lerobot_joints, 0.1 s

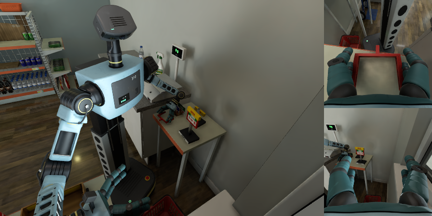R joints 5 38 31 94 122 -97 23, 430 -334 394, 29 95 -7, 96 -29 5, 112, tips 19 -66 131, 19 66 131, -19 66 131, -19 -66 131. L joints -46 36 27 96 85 -100 -43, 130 358 47, -25 -71 -66, -94 34 0, 108, tips 19 62 131, 19 -62 132, -19 -68 129, -19 65 130. Torso joints 809. Base. Camera 606 -491 865, -40 69 -60, 84 54 5
{"right_j1.pos": 4.8, "right_j2.pos": 38.4, "right_j3.pos": 31.0, "right_j4.pos": 94.4, "right_j5.pos": 122.3, "right_j6.pos": -97.4, "right_j7.pos": 23.5, "right_grip.pos": 100, "right_thumb_x.pos": 18.6, "right_thumb_y.pos": -65.8, "right_thumb_z.pos": 131.2, "right_index_x.pos": 18.6, "right_index_y.pos": 65.7, "right_index_z.pos": 131.2, "right_middle_x.pos": -18.6, "right_middle_y.pos": 65.7, "right_middle_z.pos": 131.2, "right_ring_x.pos": -18.6, "right_ring_y.pos": -65.7, "right_ring_z.pos": 131.2, "left_j1.pos": -45.5, "left_j2.pos": 35.6, "left_j3.pos": 26.6, "left_j4.pos": 96.1, "left_j5.pos": 84.8, "left_j6.pos": -99.9, "left_j7.pos": -43.2, "left_grip.pos": 97, "left_thumb_x.pos": 18.6, "left_thumb_y.pos": 62.2, "left_thumb_z.pos": 131.0, "left_index_x.pos": 18.6, "left_index_y.pos": -62.4, "left_index_z.pos": 131.5, "left_middle_x.pos": -18.6, "left_middle_y.pos": -67.6, "left_middle_z.pos": 129.2, "left_ring_x.pos": -18.6, "left_ring_y.pos": 65.1, "left_ring_z.pos": 129.9, "t1.pos": 809.4, "forward.pos": 0.0, "left.pos": 0.0, "turn_left.pos": 0.0}

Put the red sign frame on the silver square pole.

{"right_j1.pos": 4.8, "right_j2.pos": 38.4, "right_j3.pos": 31.0, "right_j4.pos": 94.4, "right_j5.pos": 122.3, "right_j6.pos": -97.4, "right_j7.pos": 23.6, "right_grip.pos": 100, "right_thumb_x.pos": 18.6, "right_thumb_y.pos": -65.8, "right_thumb_z.pos": 131.2, "right_index_x.pos": 18.6, "right_index_y.pos": 65.7, "right_index_z.pos": 131.2, "right_middle_x.pos": -18.6, "right_middle_y.pos": 65.7, "right_middle_z.pos": 131.2, "right_ring_x.pos": -18.6, "right_ring_y.pos": -65.7, "right_ring_z.pos": 131.2, "left_j1.pos": -47.6, "left_j2.pos": 36.1, "left_j3.pos": 28.7, "left_j4.pos": 99.1, "left_j5.pos": 86.6, "left_j6.pos": -100.9, "left_j7.pos": -41.6, "left_grip.pos": 97, "left_thumb_x.pos": 18.6, "left_thumb_y.pos": 62.4, "left_thumb_z.pos": 131.4, "left_index_x.pos": 18.6, "left_index_y.pos": -62.6, "left_index_z.pos": 131.5, "left_middle_x.pos": -18.6, "left_middle_y.pos": -53.1, "left_middle_z.pos": 133.7, "left_ring_x.pos": -18.6, "left_ring_y.pos": 51.6, "left_ring_z.pos": 133.9, "t1.pos": 808.7, "forward.pos": 0.0, "left.pos": 0.0, "turn_left.pos": 0.0}
